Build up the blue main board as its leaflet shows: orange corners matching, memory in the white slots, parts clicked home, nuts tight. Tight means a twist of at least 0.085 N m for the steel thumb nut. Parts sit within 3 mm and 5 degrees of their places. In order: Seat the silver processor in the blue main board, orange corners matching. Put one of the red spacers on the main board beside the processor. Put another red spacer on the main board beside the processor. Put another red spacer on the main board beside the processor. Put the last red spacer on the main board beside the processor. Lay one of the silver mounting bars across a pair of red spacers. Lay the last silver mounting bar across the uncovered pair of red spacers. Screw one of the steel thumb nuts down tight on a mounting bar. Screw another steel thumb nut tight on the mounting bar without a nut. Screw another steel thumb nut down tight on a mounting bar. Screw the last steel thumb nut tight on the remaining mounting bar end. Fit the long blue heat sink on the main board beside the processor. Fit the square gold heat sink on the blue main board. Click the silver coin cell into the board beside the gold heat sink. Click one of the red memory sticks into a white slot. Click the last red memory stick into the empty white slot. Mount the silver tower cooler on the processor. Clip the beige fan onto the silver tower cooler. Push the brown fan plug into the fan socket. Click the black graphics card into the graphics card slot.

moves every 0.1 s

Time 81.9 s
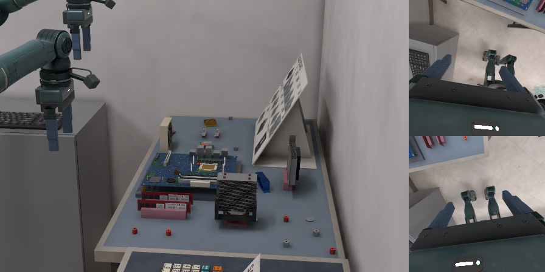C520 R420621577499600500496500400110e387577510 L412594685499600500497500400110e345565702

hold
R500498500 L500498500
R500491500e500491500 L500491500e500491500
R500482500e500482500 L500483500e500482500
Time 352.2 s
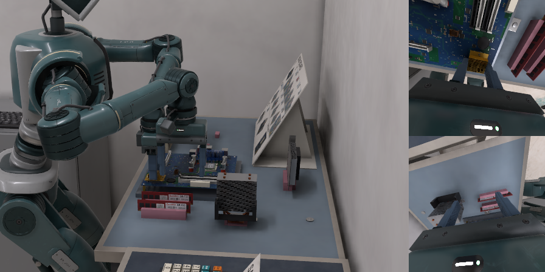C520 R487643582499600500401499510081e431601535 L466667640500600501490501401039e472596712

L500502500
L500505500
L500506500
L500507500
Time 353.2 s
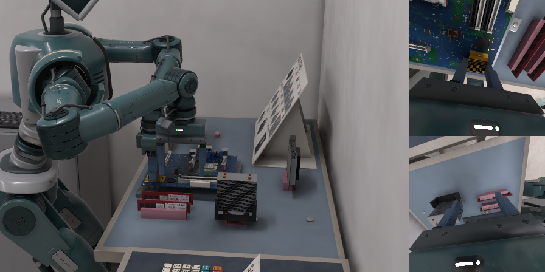C520 R486643583499600499401499510081e431601535 L466668640500600501490501401039e472597712

L500500500
L500497500
hold
hold
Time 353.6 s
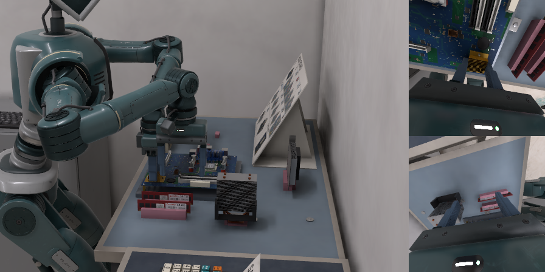C520 R487643582499600500401499510081e431601535 L466668640500600501490501401039e472597712

R504493499500498500460 L500497500500500500510
R511487498500495500460
R527489495500487500460 L500498501
R543494493500480500463 L500499501
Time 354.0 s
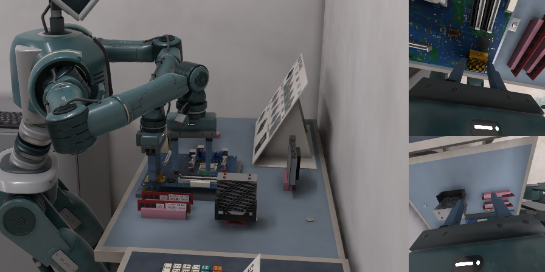C520 R495639581499600500400499497058e435599536 L466667640500600501490501401049e472596713

R552500493500476500500e534476512 L500494500
R556503494500474500500e537477514 L501487502
R556507497500473499500e539481518 L504484511
R555513502500473500500e540484522 L508485522
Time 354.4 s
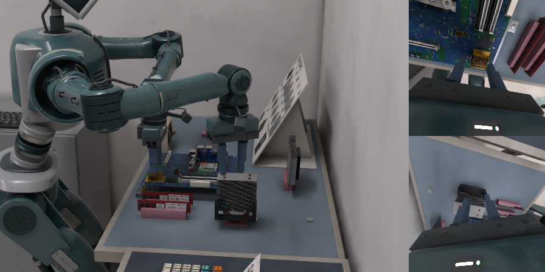C520 R518641579499600500408499460034e451590542 L467662643500600501490501401049e472593715

R556516506500473499500 L512488535
R554519509500474499500 L515491545
R551524513500475499500 L516493550501500500500e497491548
R549526516500476499500 L516493551e493490548
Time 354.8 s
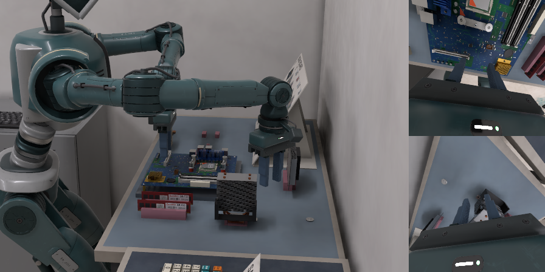C520 R540650584498600500430499429034e469586555 L473658662500600501490501401049e472590733

R546529518500477499500 L517494551
R544531519500478499500 L517494551
R541532520500479499500 L518493552
R536530519500482499500 L517493551500500499500
